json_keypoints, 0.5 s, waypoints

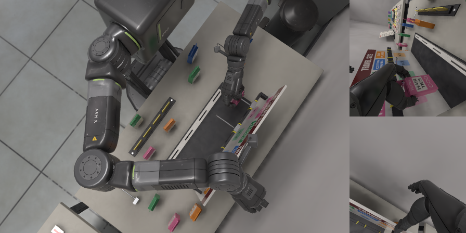R 540 -290 471, 0 0 -100, 100 0 0, 96, tips 15 -12 123, 21 106 124, 4 106 125, -13 107 122, -28 104 102. L 396 -8 187, 67 -2 -74, 2 100 0, 50, tips 15 -15 124, 24 -80 125, 7 -80 125, -11 -43 56, -22 -42 51. Base. Camera 325 -340 1302, -8 11 -99, 81 59 0
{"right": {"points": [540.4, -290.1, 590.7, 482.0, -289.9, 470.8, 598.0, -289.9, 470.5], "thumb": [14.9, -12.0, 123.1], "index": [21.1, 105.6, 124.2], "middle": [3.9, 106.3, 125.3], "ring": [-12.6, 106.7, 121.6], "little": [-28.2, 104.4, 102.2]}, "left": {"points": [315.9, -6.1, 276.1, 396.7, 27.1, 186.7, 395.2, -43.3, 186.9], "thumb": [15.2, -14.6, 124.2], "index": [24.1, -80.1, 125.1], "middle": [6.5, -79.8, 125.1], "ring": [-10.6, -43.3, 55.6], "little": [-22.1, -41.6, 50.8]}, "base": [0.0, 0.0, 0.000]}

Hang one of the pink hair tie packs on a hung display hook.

{"right": {"points": [540.2, -290.0, 591.0, 481.9, -289.8, 471.1, 597.9, -289.8, 470.9]}, "left": {"points": [344.3, -6.2, 273.4, 425.0, 19.5, 183.9, 423.7, -36.2, 184.1], "thumb": [15.9, -28.8, 122.3], "index": [23.6, -72.7, 124.4], "middle": [6.2, -73.0, 124.0], "ring": [-10.8, -43.6, 55.4], "little": [-21.4, -40.8, 51.4]}, "base": [-0.2, -0.2, 0.000]}
